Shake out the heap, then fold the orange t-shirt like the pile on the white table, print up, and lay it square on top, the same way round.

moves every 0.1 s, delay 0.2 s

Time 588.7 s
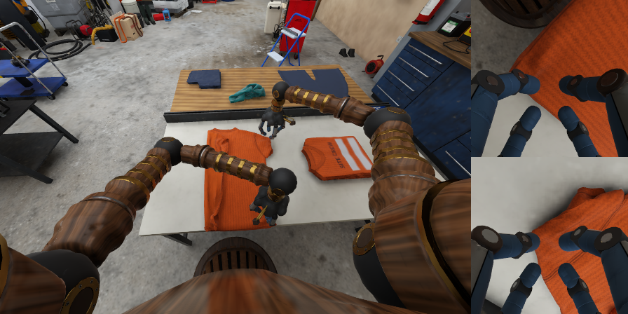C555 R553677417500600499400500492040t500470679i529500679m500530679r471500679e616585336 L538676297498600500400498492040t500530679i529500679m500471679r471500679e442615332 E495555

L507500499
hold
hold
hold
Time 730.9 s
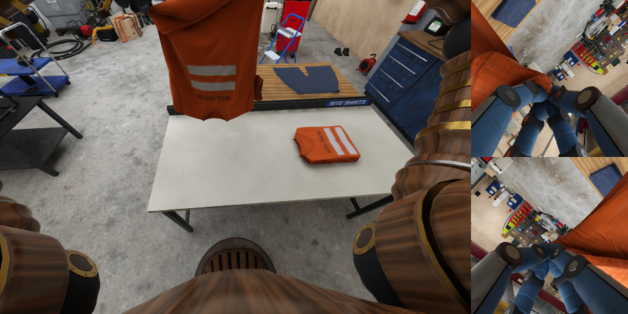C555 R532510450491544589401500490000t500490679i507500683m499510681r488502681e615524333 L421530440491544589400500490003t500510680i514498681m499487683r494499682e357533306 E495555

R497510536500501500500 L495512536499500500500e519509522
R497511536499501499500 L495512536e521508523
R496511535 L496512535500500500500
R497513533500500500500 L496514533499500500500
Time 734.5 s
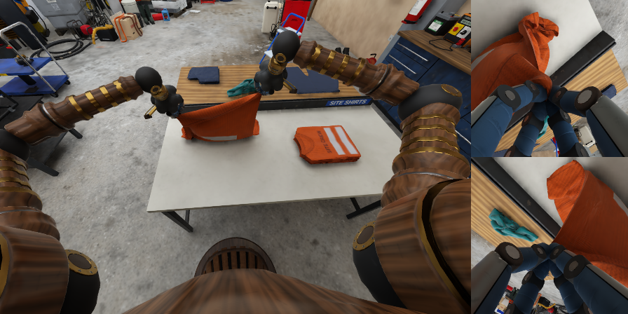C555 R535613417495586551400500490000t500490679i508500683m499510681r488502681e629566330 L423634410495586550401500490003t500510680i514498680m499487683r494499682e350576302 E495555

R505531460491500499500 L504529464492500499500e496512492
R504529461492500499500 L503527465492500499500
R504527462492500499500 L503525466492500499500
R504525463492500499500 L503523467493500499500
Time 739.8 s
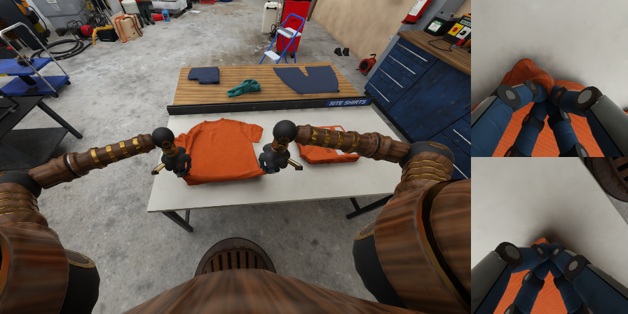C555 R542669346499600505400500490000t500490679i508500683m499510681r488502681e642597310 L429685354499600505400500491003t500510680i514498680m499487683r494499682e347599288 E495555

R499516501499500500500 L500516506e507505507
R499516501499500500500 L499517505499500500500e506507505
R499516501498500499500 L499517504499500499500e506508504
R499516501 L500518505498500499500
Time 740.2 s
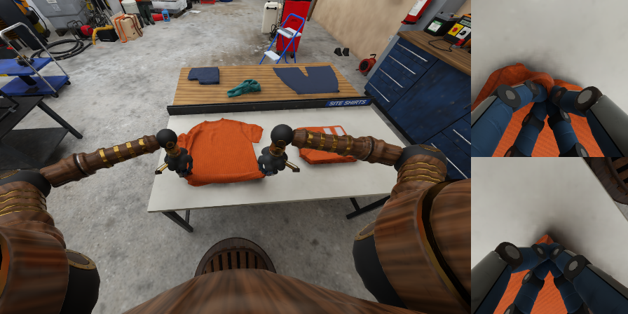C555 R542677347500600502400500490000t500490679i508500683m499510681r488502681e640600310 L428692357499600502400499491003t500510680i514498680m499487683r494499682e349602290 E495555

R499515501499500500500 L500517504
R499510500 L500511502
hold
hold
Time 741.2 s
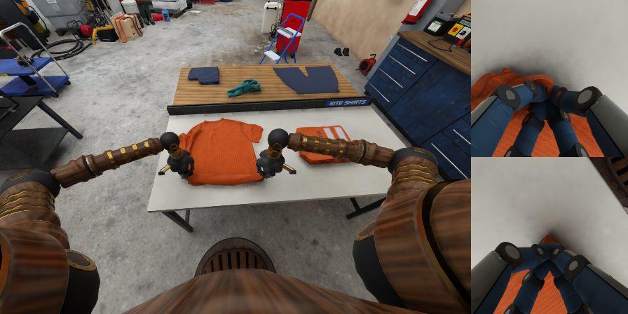C555 R541683347500600500400500490000t500490679i508500683m499510681r488502681e638603311 L428699359500600500400500491003t500510680i514498680m499487683r494499682e352605291 E495555

R499507508 L500501515
R499507508 L500501513
R499506507 L500501511
R499506507 L500500509
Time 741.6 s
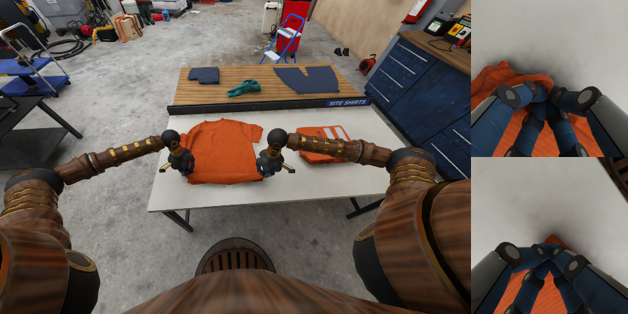C555 R541686350500600500400500490000t500490679i508500683m499510681r488502681e637604312 L428700364500600500400500490003t500510680i514498680m499487683r494499682e354605295 E495555

R499506508 L500500506
R500506507 L500500503t500467476m501548461r549501462
R500503504 L500500501t500478484i466502474m501533475r535501474
Lt500502496i493502491m501508489r504501491
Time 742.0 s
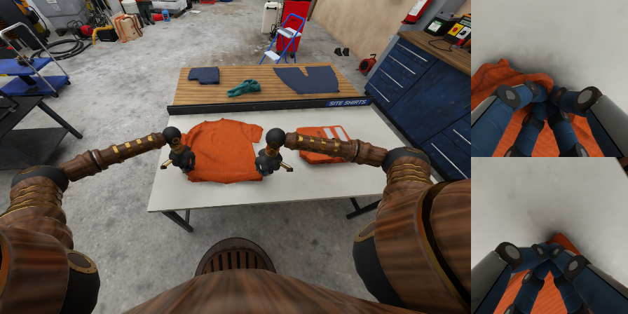C555 R540689353500600500400500490000t500490679i508500683m499509681r488502681e636605313 L428700368500600500400500491003t500510680i514498680m499487683r494499682e355605297 E495555

Lt500515499i513502498m501482499r480501497
Lt500518501i516501500m501482497r474501498
Lt500518501i519501502m500482500r475500500
Lt500508500i509500502m500492500r488500501
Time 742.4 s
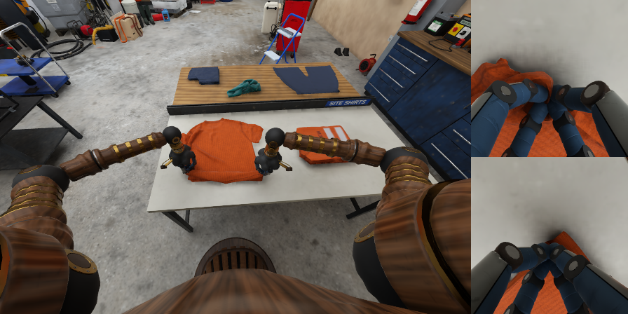C555 R540689355500600500400500490000t500490679i508500683m499509681r488502681e635605313 L428700368500600500400500491019t500519678i518500677m500481679r486500678e356605297 E495555

Lt500501499i502500500m500498500r497500500
hold
Lt500499500i499500500m500501500r501500500
hold
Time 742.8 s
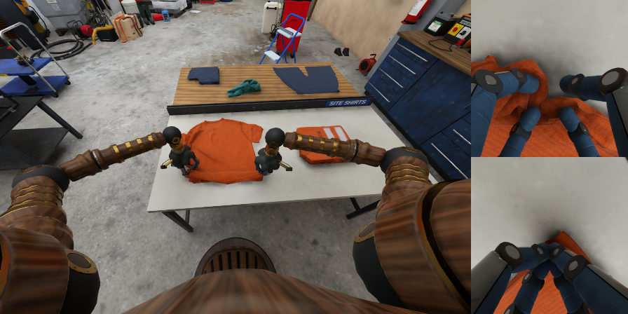C555 R540689355500600500400500490000t500490679i508500683m499509681r488502681e635605313 L428700368500600500400500491040t500530679i530500678m500470678r470500678e356605297 E495555

hold
L500498499
L499492498
L499483497
L499474496e495485503
L500469494
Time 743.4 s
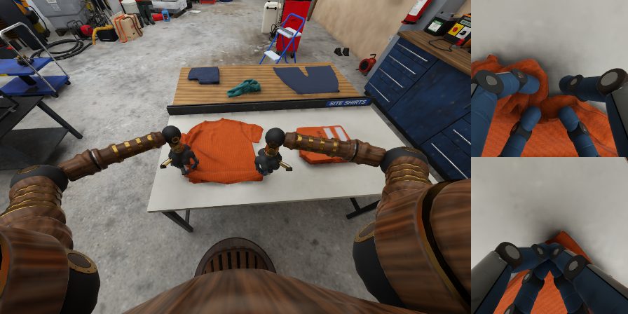C555 R540689355500600500400500490000t500490679i508500683m499509681r488502681e635605313 L428697368500600500400500491040t500530679i530500679m500471678r470500678e355604296 E495555

L500473493
L500480492
L501489489
L503496486
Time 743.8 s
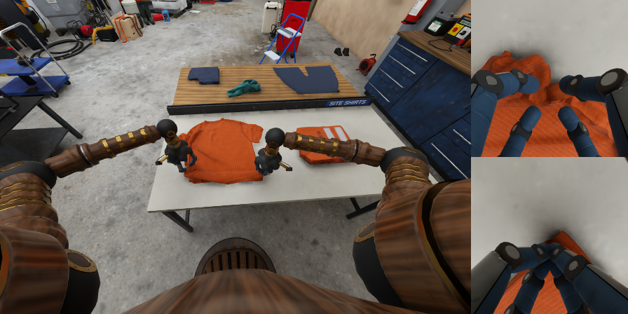C555 R540689355500600500400500490000t500490679i508500683m499509681r488502681e635605313 L428685365500600501400500491040t500530679i530500679m500470678r470500678e351598296 E495555

L505500482
L507501478
L508501474
L510501471
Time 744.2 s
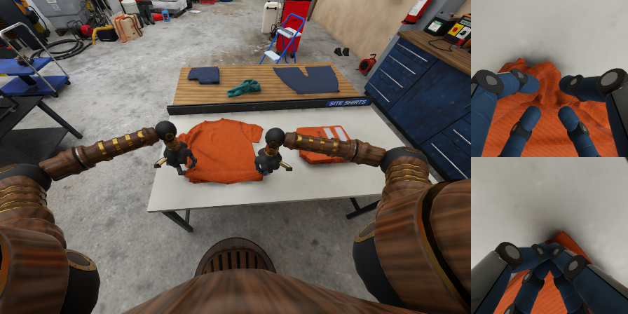C555 R540689355500600500400500490000t500490679i508500683m499509681r488502681e635605313 L430685358500600501400500491040t500530679i530500679m500470678r470500678e349599292 E495555

L512502468e498503494
L511502468
L507501480
L503500493
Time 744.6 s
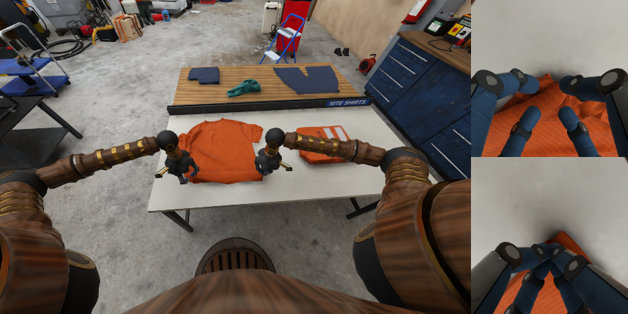C555 R540690355500600500400500490000t500490679i508500683m499509681r488502681e635606313 L434686345500600501400500491040t500530679i530500679m500470678r470500678e348601288 E495555

hold
hold
hold
hold
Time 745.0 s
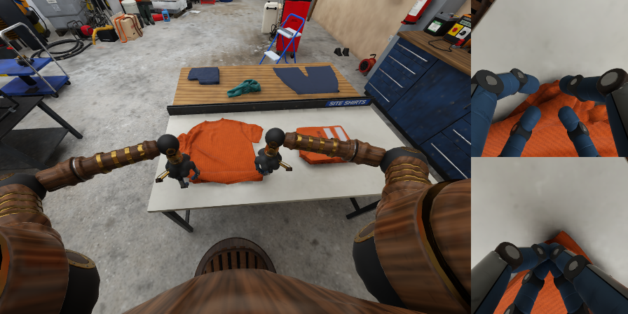C555 R540690355500600500400500490000t500490679i508500683m499509681r488502681e635606313 L435686343500600500400500490040t500530679i530500679m500470678r470500678e348601288 E495555

L501503498500507500500
L502506498500514500500
L503507499500517500500
L503507499500517500500
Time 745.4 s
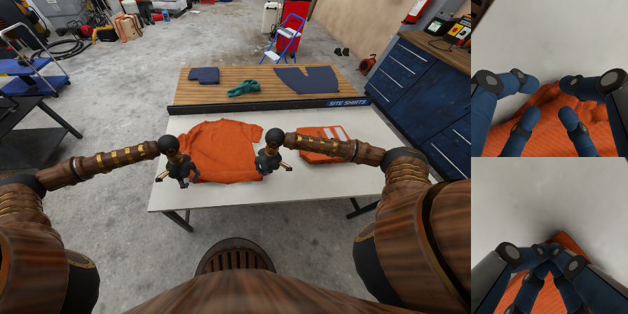C555 R540690355500600500400500490000t500490679i508500683m499509681r488502681e635606313 L435688343500600500400500501040t500530679i530500679m500470678r470500678e348600289 E495555

L503508498500517500500
L502507498500517500500
L502507499500517500500
L502507499500517500500
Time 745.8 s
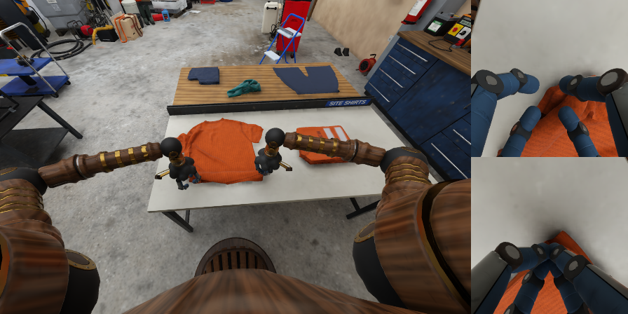C555 R540690355500600500400500490000t500490679i508500683m499509681r488502681e635606313 L436691343500600500404500527040t500530679i530500679m500470678r470500678e349598291 E495555

L502508499500517500500
L502507499500517500500
L502507499501517500500
L501507500501515500500
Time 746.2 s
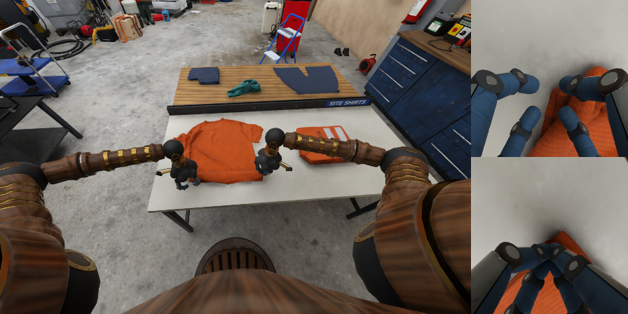C555 R540690355500600500400500490000t500490679i508500683m499509681r488502681e635606313 L437695343500600500414500551040t500530679i530500679m500470678r470500678e350596294 E495555

L501508501500509500500
L501509502
L500510503
L500509504
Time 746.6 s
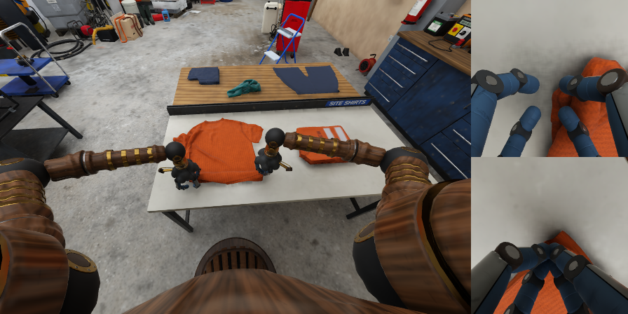C555 R540690355500600500400500490000t500490679i508500683m499509681r488502681e635606313 L438699344500600500423500564040t500530679i530500679m500470678r470500678e351596296 E495555

L500507504
L501504503
L501502501
Lr500500501
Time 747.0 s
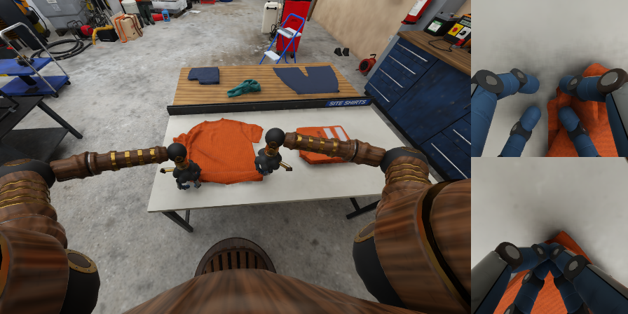C555 R540690355500600500400500490000t500490679i508500683m499509681r488502681e635606313 L438702345500600500423500563040t500530679i530500679m500470678r470500678e352597297 E495555

hold
Lt500497500i497500500m500502500r501500501
Lt500495500i495500500m500504500r504500500
Lt500495500r504500500
Lt500495500i495500500m500504500r504500500
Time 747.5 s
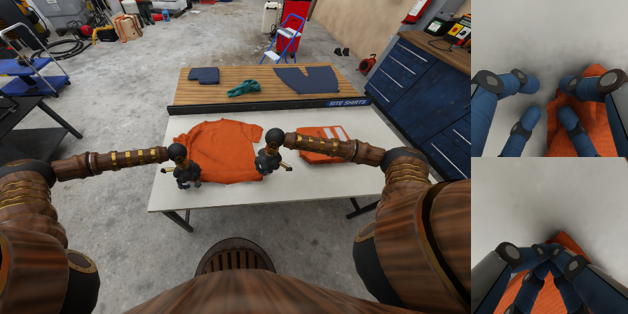C555 R540690355500600500400500490000t500490679i508500683m499509681r488502681e635606313 L438702346500600500423500563036t500527679i528500679m500472679r473500679e352598297 E495555

Lt500495500i495500500m500504500r504500500
Lt500495500i495500500m500504500r504500500
Lt500495500i495500500m500504500r504500500
Lt500494500i495500500m500505501r504501501
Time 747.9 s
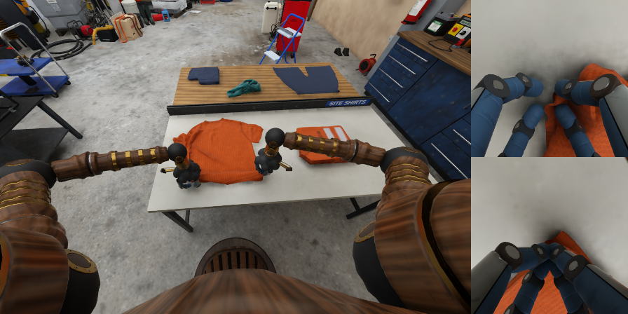C555 R540690355500600500400500490000t500490679i508500683m499509681r488502681e635606313 L438702346500600500423500563025t500521679i522500679m500477679r478499678e352598297 E495555

Lt500494499i494500499m500505500r504501500
Lt500494500i494500500m500506500r505500500
Lt500495500i495500500m500506500r505500500
Lt500495500i495500500m500506500r505500500
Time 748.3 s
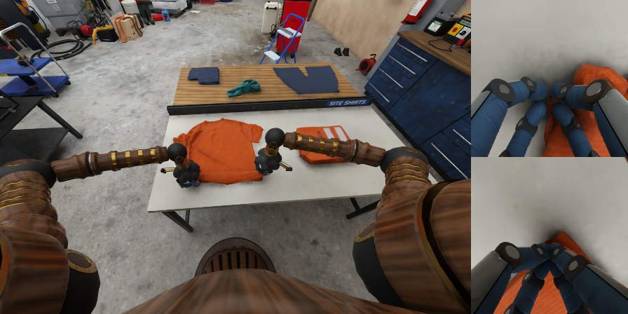C555 R540690355500600500400500490000t500490679i508500683m499509681r488502681e635606313 L438702346500600500423500563013t500514679i516500679m500482679r482500679e352598297 E495555

Lt500494499i494500499m500507499r505500500
Lt500494499i494500499m500507499r501500499
Lt500493499i493500499m500508499
Lt500491499i492501500m500509500r501501499
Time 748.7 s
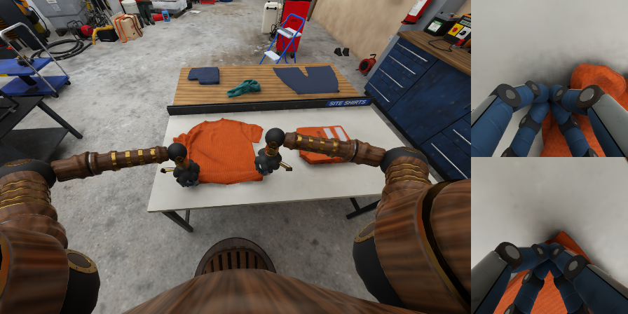C555 R540690355500600500400500490000t500490679i508500683m499509681r488502681e635606313 L438702346500600500423500563004t500511680i512499680m500487680r485499680e352598297 E495555

Li491501500m500510500
Lt500492498i490501498m500510498
Lt500481489i477500485m501524486r519500489
Lt500468480i460500470m501541471r534500477
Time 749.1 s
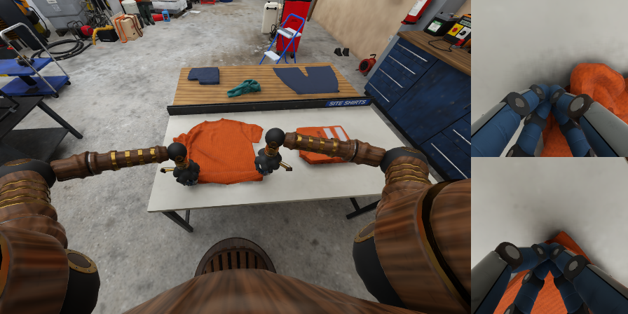C555 R540690355500600500400500490000t500490679i508500683m499509681r488502681e635606313 L438701346500600500423500563000t500510683i510500684m499490684r484500680e352597297 E495555

Lt500460472i449500457m502552458r542500466
Li450501458
hold
Lt500464474r538499468
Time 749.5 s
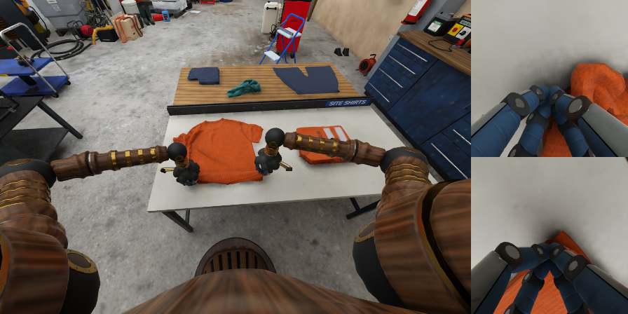C555 R540690355500600500400500490000t500490679i508500683m499509681r488502681e635606313 L438702346500600500423500563000t500506681i510498682m499493682r489501677e352597297 E495555

hold
L500501498
L499498497e500497502
L499494495
L499490493
L498486492
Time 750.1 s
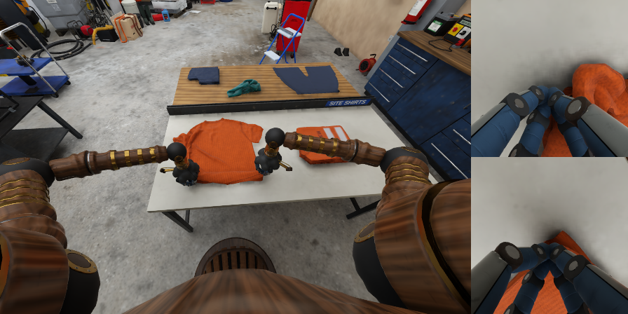C555 R540689355500600500400500490000t500490679i508500683m499509681r488502681e635605313 L438700345500600500423500563000t500506681i510498682m498492683r489501677e351596297 E495555

L498484491
L498482489
L498482489
L499489493
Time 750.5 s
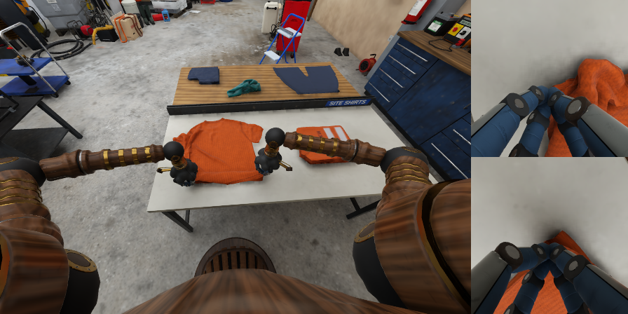C555 R540689355500600500400500490000t500490679i508500683m499509681r488502681e635605313 L437694341500600500423500563000t500506681i510498682m498492683r489501677e349592295 E495555

L500496497
hold
hold
hold
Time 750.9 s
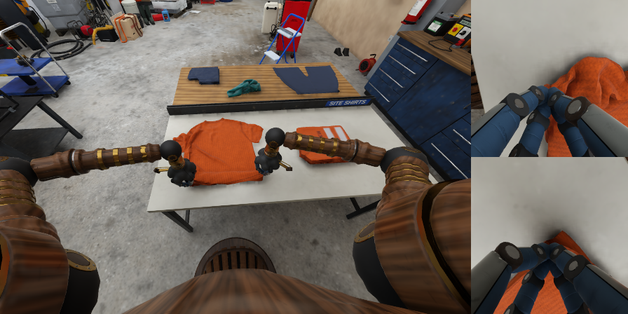C555 R540689355500600500400500490000t500490679i508500683m499509681r488502681e635605313 L436691340500600500423500563000t500506681i510498682m498492683r489501677e347590294 E495555

hold
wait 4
R502496491 L499495491500498500500
R504493483e507495495 L499491483500495500500
R504492480 L499490480500494500500
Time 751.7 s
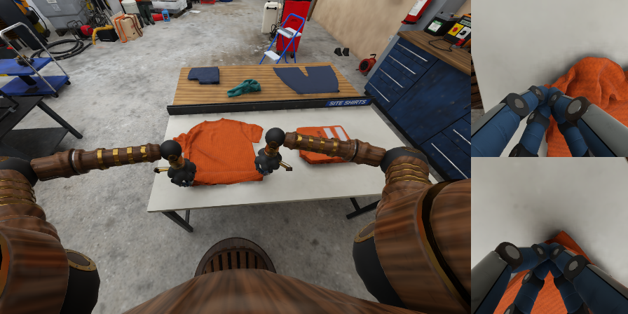C555 R541689353500600500400500490000t500490679i508500683m499509681r488502681e636605312 L436690338500600500422500562000t500506681i510498682m498492683r489501677e347590293 E495555

R504494480 L499492481500495500500
R503496481 L499495482500495500500
R503497483 L499496483500494500500
R503498484 L499497483500494500500
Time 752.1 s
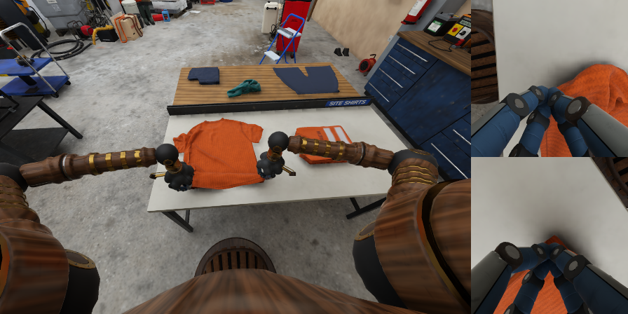C555 R542686345500600501400500490000t500490679i508500683m499509681r488502681e639604309 L436687331500600500417500556000t500506681i510498682m498492683r489501677e344590288 E495555

R503498483 L499498483500494500500
R503500483 L501499482500496500500
R502501483 L501501482499497500500
R502503483 L501503482499497500500
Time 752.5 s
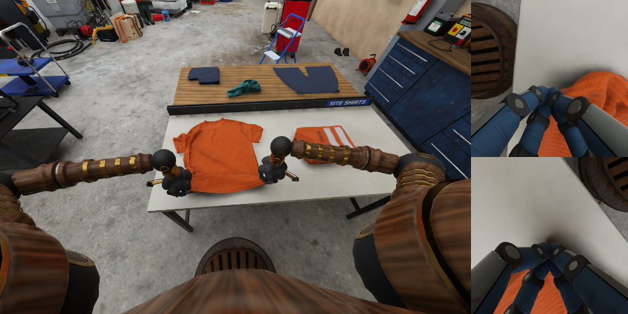C555 R543686338500600501400500490000t500490679i508500683m499509681r488502681e642605305 L435686323500600501413500549000t500506681i510498682m498492683r489501677e342592283 E495555

R503504483 L501504482500497501500
R503505484 L500505483500497501500
R502506485 L500507484500497500500
R501507489 L501507488500498500500
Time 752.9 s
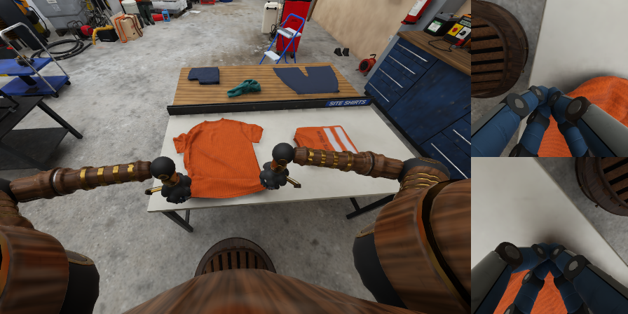C555 R544688331500600500400500490000t500490679i508500683m499509681r488502681e644606302 L435688316499600500410499544000t500506681i510498682m498492683r489501677e341595280 E495555

R501508491 L501508491500498500500
R501509493 L501509494
R501510494 L501510495
R501512495 L500512496
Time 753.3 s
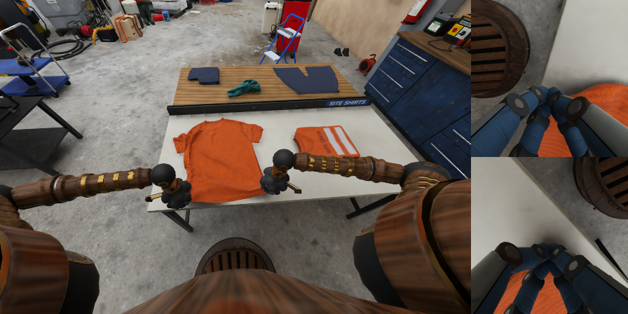C555 R545692328500600500400500490000t500490679i508500683m499509681r488502681e644608300 L436692312500600500409500542000t500506681i510498682m498492683r489501677e341598277 E495555

R500513497 L500513497
R500515497 L500514498
R500514498 L500514499
R501509498 L500509499
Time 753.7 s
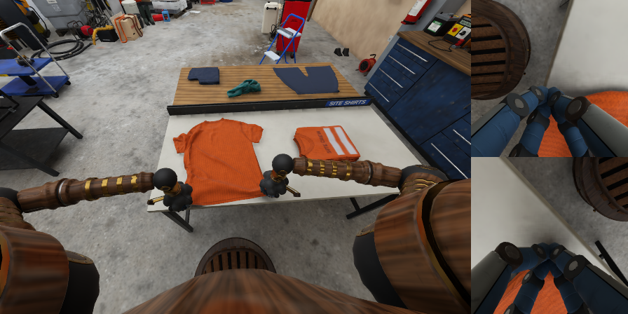C555 R545698326500600500400500490000t500490679i508500683m499509681r488502681e644610298 L436698311500600500409500542000t500506681i510498682m498492683r489501677e342601277 E495555

hold
hold
hold
hold
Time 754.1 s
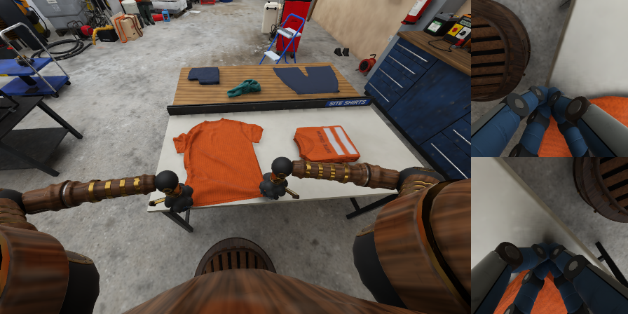C555 R545700326500600500400500490000t500490679i508500683m499509681r488502681e644611298 L436700311500600500409500542000t500506681i510498682m498492683r489501677e342602276 E495555

L500500499
hold
Rt500530478i453500462m501458464r545498463 Lt500466477i453502462m502548462r536499471
Rt500514488i473500479m501478482r526498479 Lt500484487i473502478m502525482r520499484
Rt500490499i504500493m501505494r498498494 Lt500509495i505502495m502496493r495499497
Rt500481500i521500497m501520499r483497498 Lt500520497i520502499m502481498r482499502
Rt500480501i525501498m500520500r479498500 Lt500521499i521502500m503476497r480499503
Rt500488501i519501501m500515502r483500503 Li514501500m501481500r486499503
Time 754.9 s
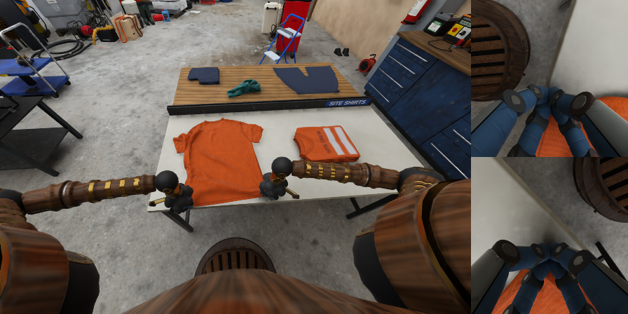C555 R545700326500600500400500490007t500486677i510499679m500512677r488500676e644611298 L436700311500600500409500542000t500511678i513499679m498491679r486501675e342602276 E495555

Rt500497501i508500501r493500502 Lm500491500r495500501
Ri501500501r499500501
Ri499500500 Lm500500501
hold
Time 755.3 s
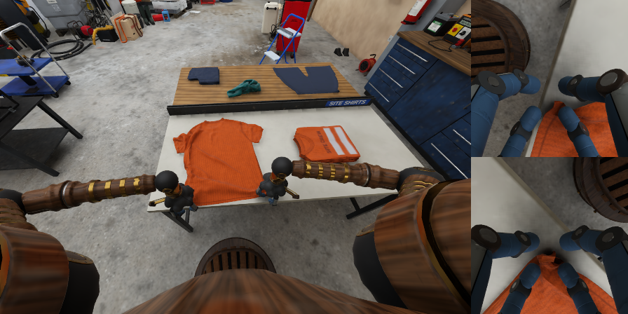C555 R545700326500600500400500490041t500470679i531500679m500530679r469500679e644611298 L436700311500600500409500542039t500529679i529500679m500470678r470500678e342602276 E495555

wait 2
R499497500t500497499i502500500m500502500r498500500 L500496500500499500500t500503500i503500500m500498500r498500500
R499490502 L499489502500498500500
R498482504t500498500 L497481505500497500500m500498500
R496473505 L495473508500496500500
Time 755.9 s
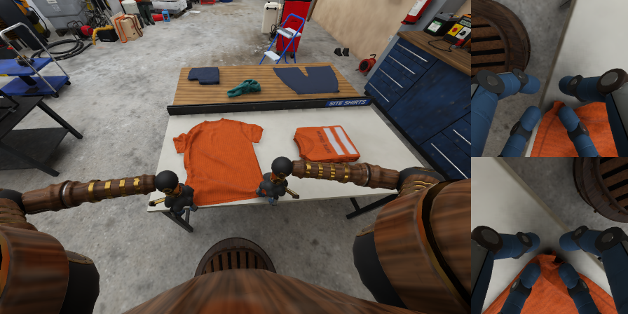C555 R545699326500600500400500490043t500469679i531500679m500531679r469500679e644611298 L436699311500600500409500541042t500531679i531500679m500469679r469500678e342601276 E495555

R494469507 L494469511500496500500
R493471508 L493472513500496500500
R490476507 L492477514500496500500
R486482505 L492484515500495500500
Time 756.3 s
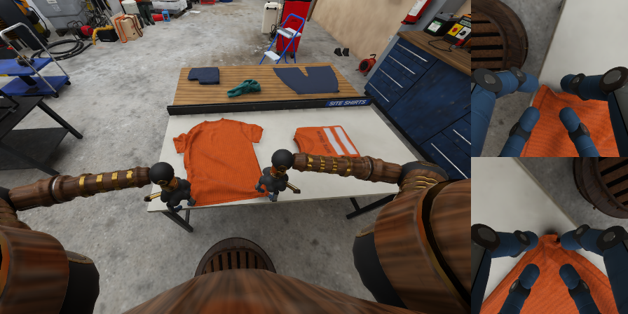C555 R543688330500600500400500490045t500468679i532500679m500532679r468500679e643606303 L434687316500600500406500535045t500532679i532500679m500468679r468500678e339595277 E495555

R479487504 L492490516500495500500
R470489504 L492492517500495500500
R462490503 L491492518500495500500
R457491502 L490492519501495500500
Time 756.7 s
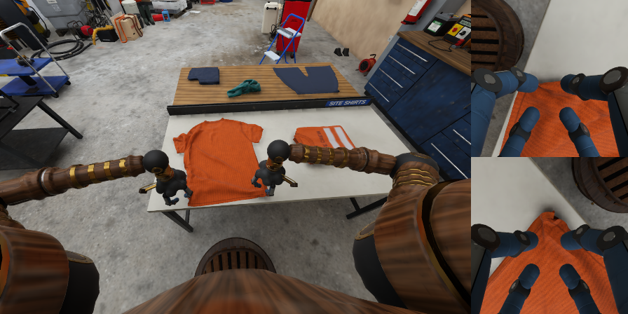C555 R535680332500600500400500490045t500468679i532500679m500532679r468500679e635607312 L430681323500600500404500528045t500532679i532500679m500468679r468500679e338591277 E495555

R454492501 L490492521501495500500
R452493499 L490493522500495500500
R454494498e454505528 L489493524500495500500
R457494497e457503525 L489494525500495500500
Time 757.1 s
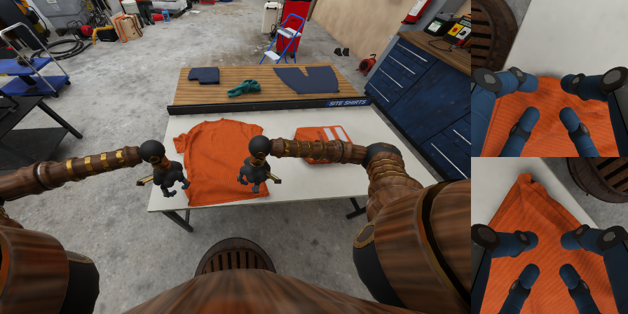C555 R516676333500600500400500490045t500468679i532500679m500532679r468500679e617611326 L426678332500600500402500521045t500532679i532500679m500468679r468500679e339589278 E495555

R460495496e460504520 L489494526501495500500
R463496494 L488494527501495500500
R467496491 L487494529501495500500
R469497489 L487495531500495500500
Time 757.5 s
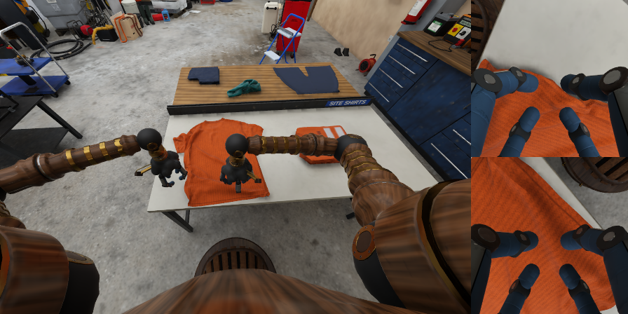C555 R497674332501600500400501490045t500468679i532500679m500532679r468500679e598613336 L421675343500600500401500513045t500532679i532500679m500468679r468500679e340587281 E495555

R469497485 L487495532500495501500e506495515
R469497483 L486495534501494501500e507495516
R471498480e467498509 L486496535501494500500e508497515
R472498477e467485514 L485496536501495500500
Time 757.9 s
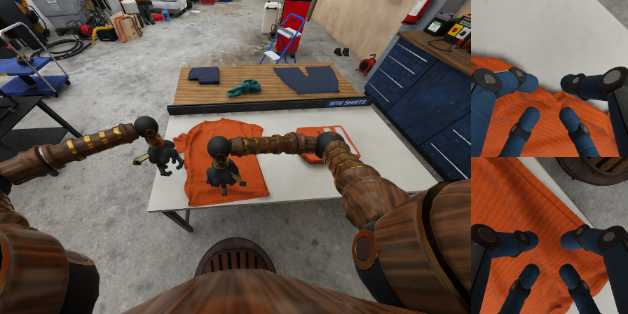C555 R483673327501600500400501490045t500468679i532500679m500532679r468500679e583615340 L415674358500600499400500505045t500532679i532500679m500468679r468500679e342585286 E495555

R472497475e466487512 L484496537501495501500
R473498474e465498505 L484497538501495501500
R474498471e466505500 L484498541501495500500
R475498469e465506498 L483498542501495500500
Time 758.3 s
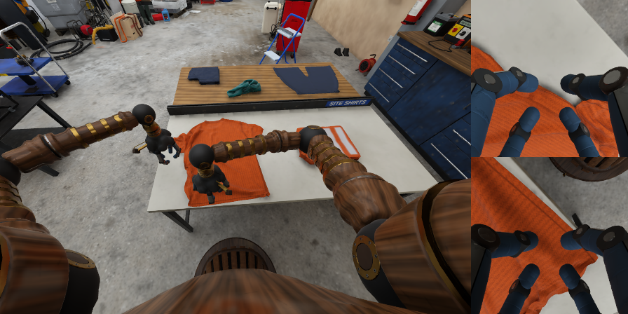C555 R470672317501600500400501490045t500468679i532500679m500532679r468500679e567611344 L407673374500600499400500497045t500532679i532500679m500468679r468500679e346584293 E495555

R479499474e471505498 L485498535501496501500
R489500486 L492498518501498501500
R498499495
hold
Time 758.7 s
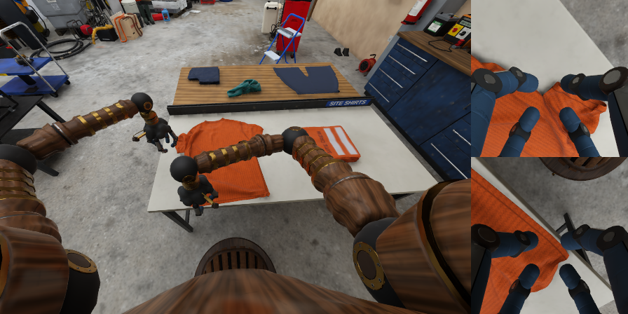C555 R459672306501600500400501490045t500468679i532500679m500532679r468500679e555613343 L401672391500600499400500491045t500532679i532500679m500468679r468500679e352584301 E495555

L502499498
hold
R501500500
L501500500
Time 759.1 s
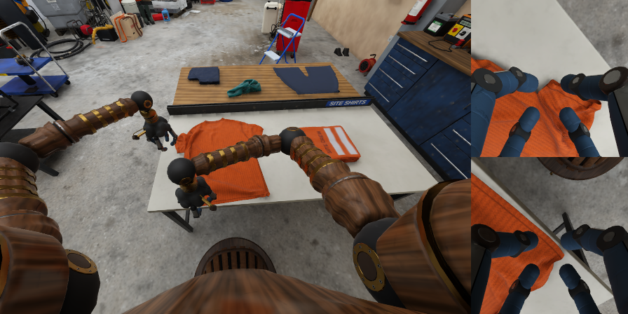C555 R459672306500600500400500490045t500468679i532500679m500532679r468500679e555613344 L400672391500600500400500491045t500532679i532500679m500468679r468500679e351584301 E495555

R502500500
L502499499
hold
hold
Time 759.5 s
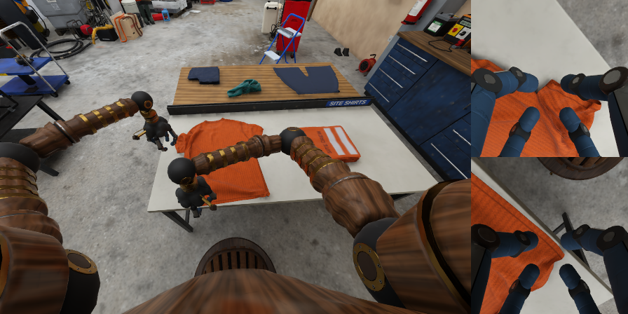C555 R459672306500600500400500490045t500468679i532500679m500532679r468500679e555613343 L401672391500600500400500491045t500532679i532500679m500468679r468500679e351584301 E495555

hold
B504500500
B512500500
B522501500
